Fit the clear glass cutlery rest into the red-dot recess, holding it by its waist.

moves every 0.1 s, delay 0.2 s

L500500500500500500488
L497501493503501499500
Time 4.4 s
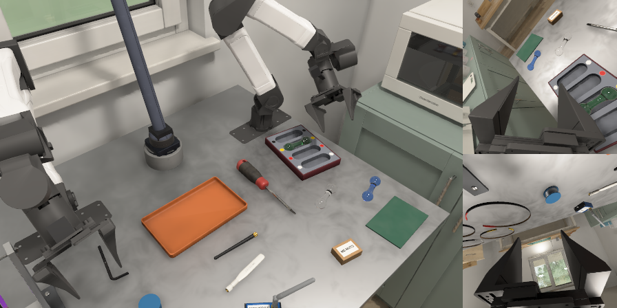C541 R447642337554567449577484561075 L570644439523558422419556517075

L492503482508501498479
L485505468514502497500
L479506455518502496488
L477509446520503495500
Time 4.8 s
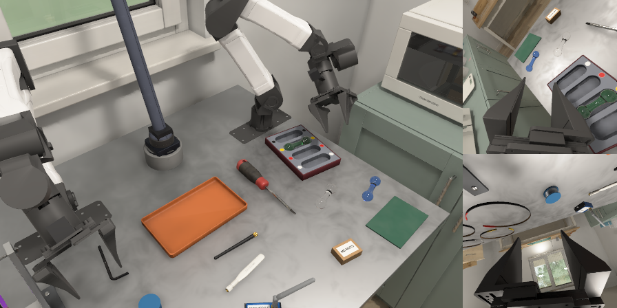C541 R447642337554567449577484561075 L568645436522562425420556522052

L475515442521502494494
L479522446522502494500
L485524450521502493500
L493525460518502493500
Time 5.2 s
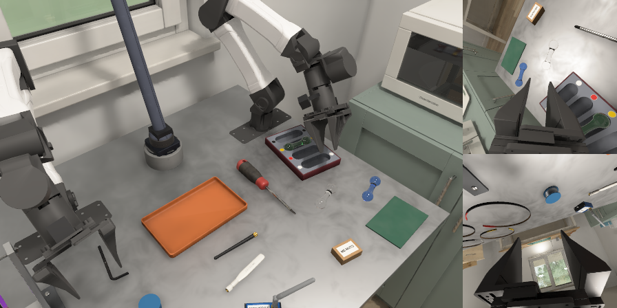C541 R447642337554567449577484561075 L559650419522578442424551540034

L498523472515501494500
L501519485510500496500
L502510491505500498500
hold
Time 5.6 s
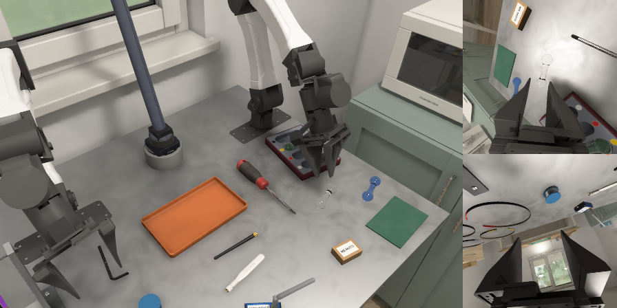C541 R447642337554567449577484561075 L556659408527588460429546553034

hold
hold
L502499494
L504506493499499500500
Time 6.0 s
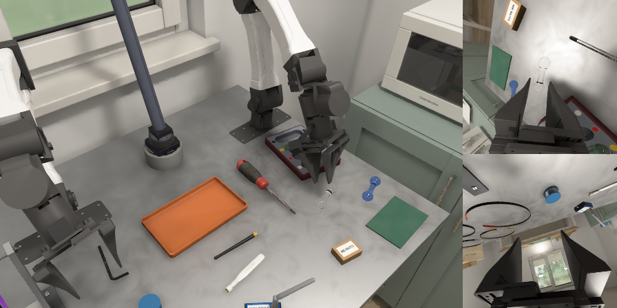C541 R447642337554567449577484561075 L556661407527589463430545555034

L508515493500498501493
L509522492501498501500
L508525493502498502488
L506523494502498502500
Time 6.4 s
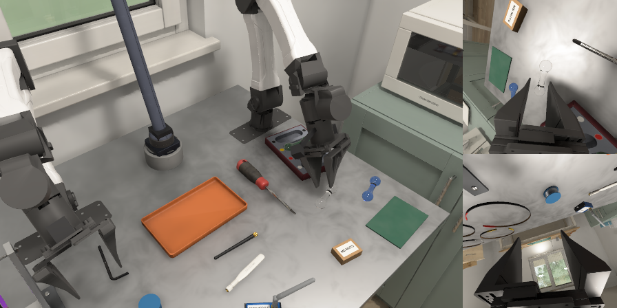C541 R447642337554567449577484561075 L557663406527589462429545554034

L505518496502498502496
L503512499
L501507500
hold
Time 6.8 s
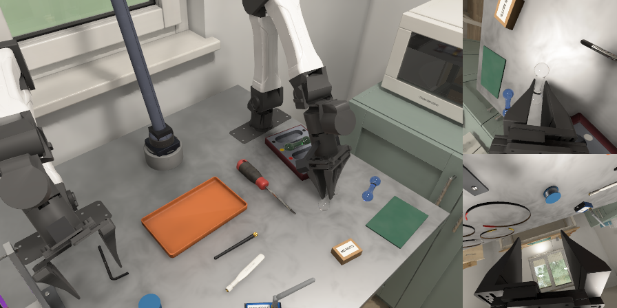C541 R447642337554567449577484561075 L560670403526590465427543554018

hold
L500503502501499501492
hold
L500503502501500501495
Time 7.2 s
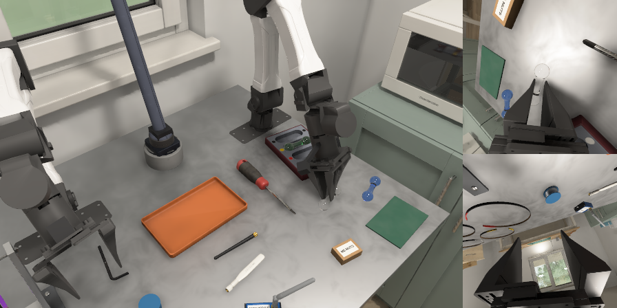C541 R447642337554567449577484561075 L560671402526590465427542554014

hold
L499503502501500501500
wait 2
L498492504
L498481509
L496468519503504503500
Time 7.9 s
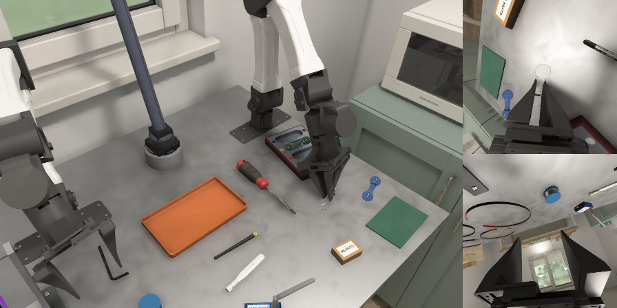C541 R447642337554567449577484561075 L560670402526590465427543553013

L496460529505508505500
L492461542507512507500
L488469553509515508500
L483480561511517510500
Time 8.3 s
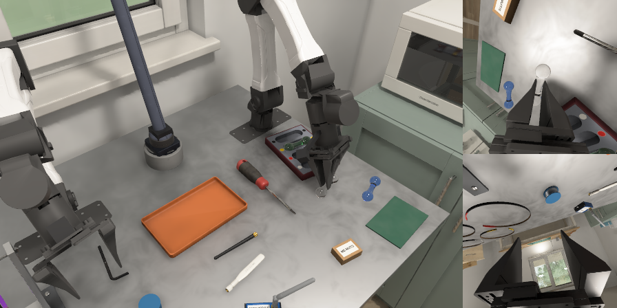C541 R447642337554567449577484561075 L559663409522592469428537558013

L483489563511518511500
L485498555511518511500
L489505546510517510500
L493509530509515508500
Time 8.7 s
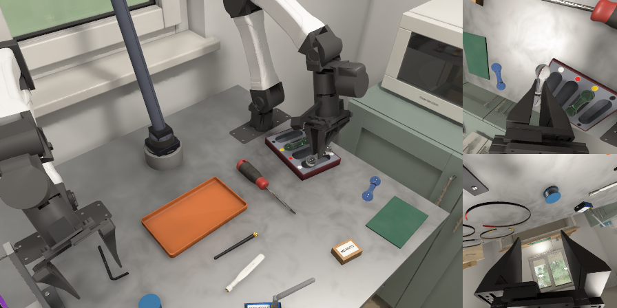C541 R447642337554567449577484561075 L554656428507598479436520574013

L496511517506512507500
L499509508504508504500
L500506504
hold
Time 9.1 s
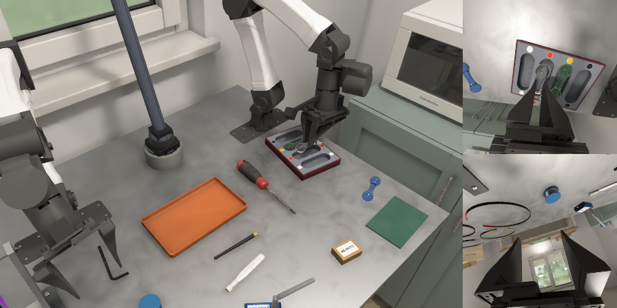C541 R447642337554567449577484561075 L551659441494599491449505586013

hold
hold
L499505500500500502500
L498509499499499503500
L497512499
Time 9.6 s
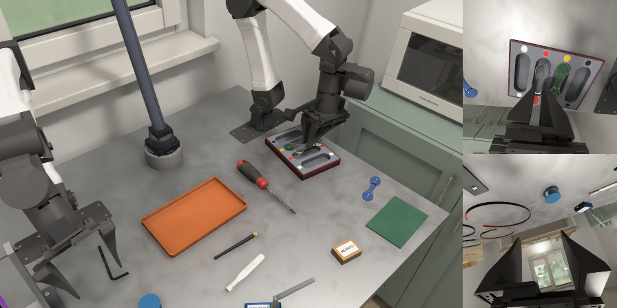C541 R447642337554567449577484561075 L551660442492599493452503588013

L498512499
L499512498499500501500
L500511498
L500509499
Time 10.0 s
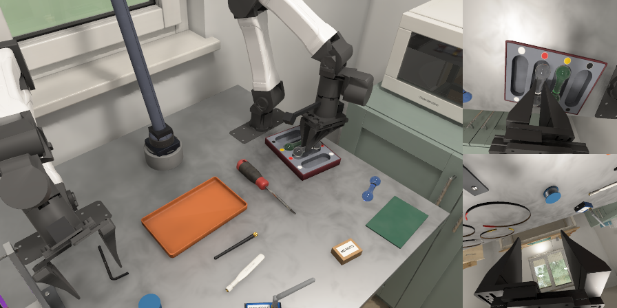C541 R447642337554567449577484561075 L551663442490599493452502588013

hold
hold
L500504499500500500510
L500504499500500500504
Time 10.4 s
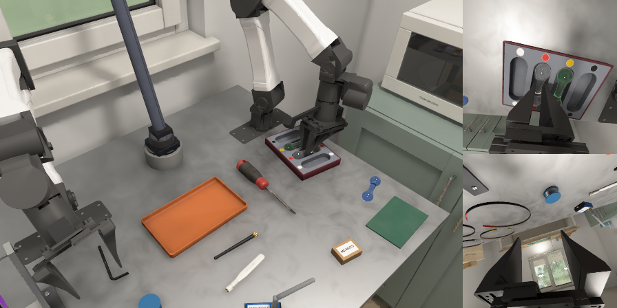C541 R447642337554567449577484561075 L551666442489599492452502588013

L500502500
L500495502
L500487502500500500500
L501478500
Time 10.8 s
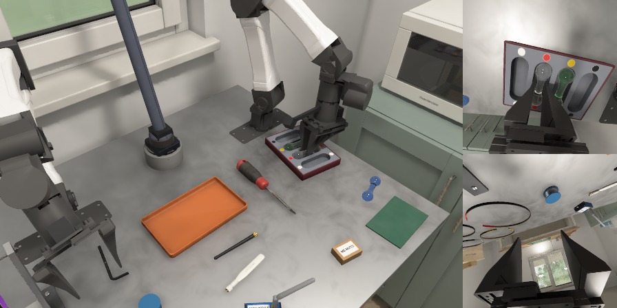C541 R447642337554567449577484561075 L551666442489599492452502588017

L503472498499500498500
L503467498496499495500
L503464499493499492500
L501461498491499489500
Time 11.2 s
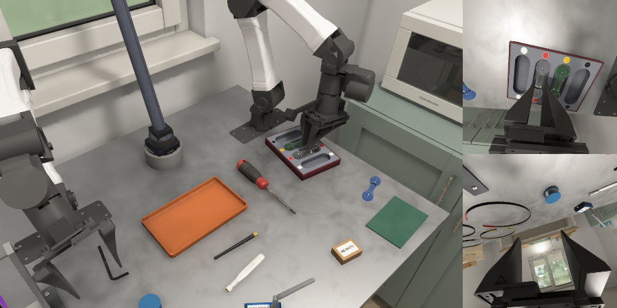C541 R447642337554567449577484561075 L551660442490599492452502588017

L501461498489498488512
L501462499488498487500
L501466500488498487540
L500472500489499488540
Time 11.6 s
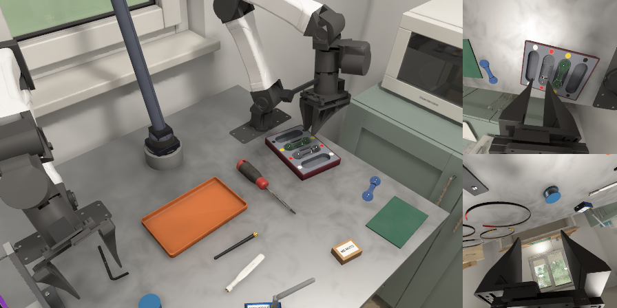C541 R447642337554567449577484561075 L552647441503598481452518586029

L499478500491499491524
L499485500494500494500
L499492500497500497500
hold
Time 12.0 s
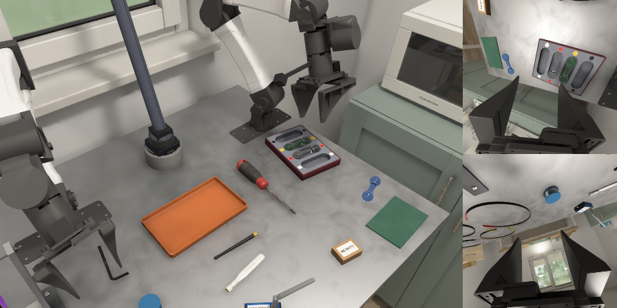C541 R447642337554567449577484561075 L552639441516594469454535582075

hold
hold
hold
hold
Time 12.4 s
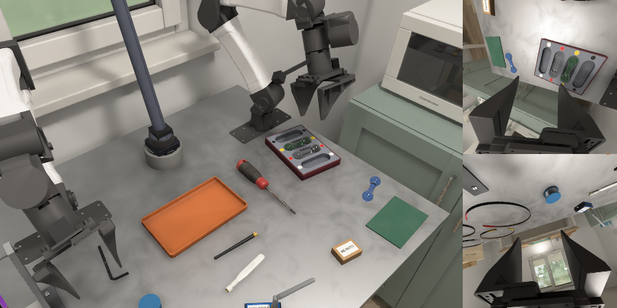C541 R447642337554567449577484561075 L552638441517593468454536581075

hold
hold
hold
hold
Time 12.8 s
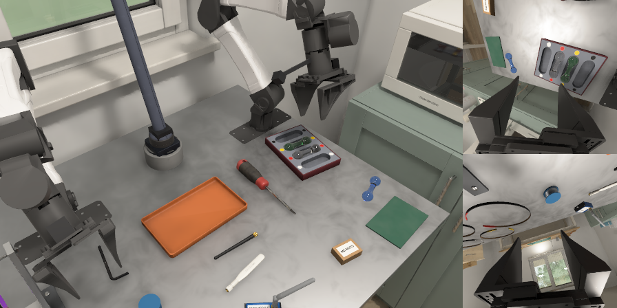C541 R447642337554567449577484561075 L552638441517593468454536581075

hold
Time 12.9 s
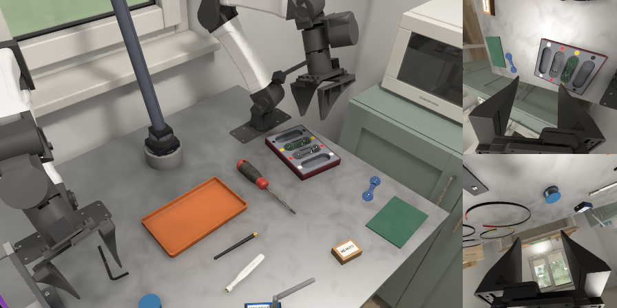C541 R447642337554567449577484561075 L552638441517593468454536581075

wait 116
L499498500
done
